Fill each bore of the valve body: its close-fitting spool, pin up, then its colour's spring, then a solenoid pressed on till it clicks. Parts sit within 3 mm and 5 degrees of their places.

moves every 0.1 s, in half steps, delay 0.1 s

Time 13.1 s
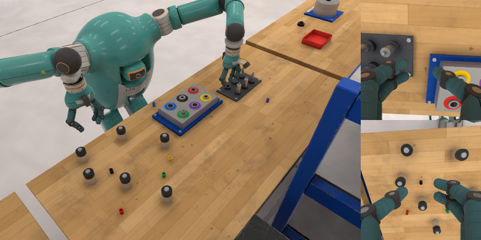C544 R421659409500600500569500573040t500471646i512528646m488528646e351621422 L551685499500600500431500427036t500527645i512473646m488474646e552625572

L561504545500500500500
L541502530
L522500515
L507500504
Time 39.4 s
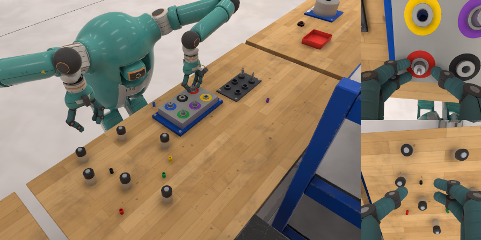C544 R421659409500600500569500573040t500471646i512528646m488528646e351621422 L509694502504600502432504427033t500525645i512475646m488476646e551623560

L530452518
L557450535500500503500
L579466550e496496599
L591486557e492504603
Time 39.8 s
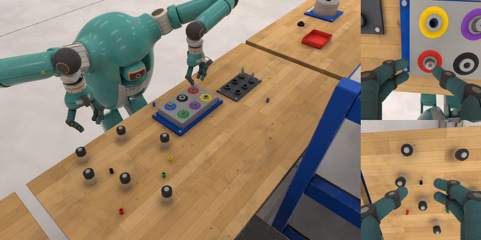C544 R421659409500600500569500573040t500471646i512528646m488528646e351621422 L515684505504600501432504427036t500527645i512474647m488474647e551621569

L595500559499500501500e487512597
L595506559
L595506559501500501500
L594506557501500501500
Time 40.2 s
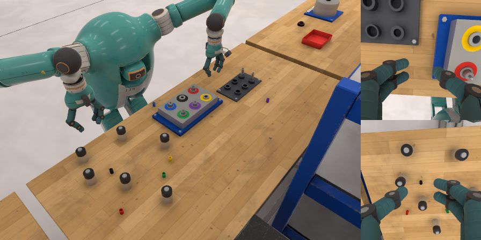C544 R421659409500600500569500573040t500471646i512528646m488528646e351621422 L535683518502600500432502427036t500527645i512474647m488474647e548623591

L597506557
L595506559499500501500
L594506557
L587506553
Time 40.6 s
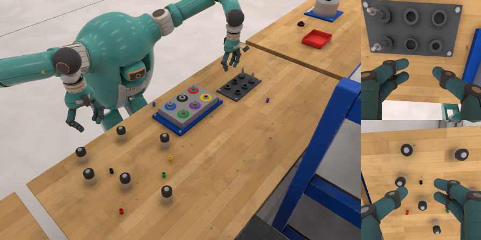C544 R421659409500600500569500573040t500471646i512528646m488528646e351621422 L556684530501600500432501427036t500527645i512474647m488474647e544626604

L569506542500502500500
L547504530
L525502515500500500500
hold
